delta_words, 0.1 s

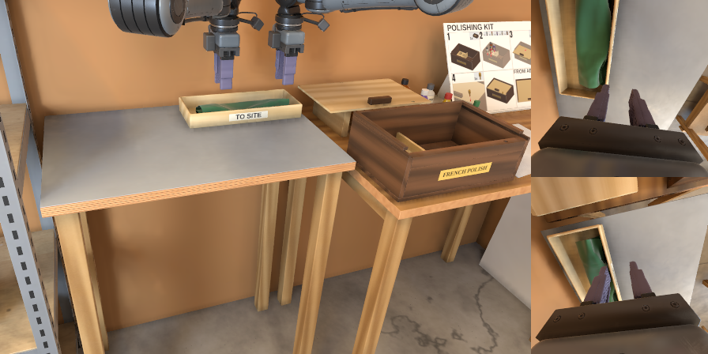R 71 361 1124, 0 100 0, 36 0 -93, 36. L -81 361 1064, 0 100 0, 36 0 -93, 36. Base. Camera 1354, 3 51 86, 100 -6 0

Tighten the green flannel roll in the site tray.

R right 1 up 1 away 2 tipaway 0 L right 1 away 2 tipaway 0 B512490470
